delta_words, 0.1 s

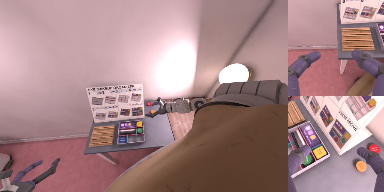R 46 561 378, -68 64 36, 47 1 88, 79, tips 0 -51 146, 0 44 147. L -411 494 62, -8 64 76, 99 0 10, 52, tips 0 34 146, 0 -34 146. Base. Head -41 48. Camera 755, 0 74 67, 100 0 0

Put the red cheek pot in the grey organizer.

R right 34 down 26 away 21 cw 6 close 12t500508500i500495500 L right 0 open 1t500500500i500500500 B500500500
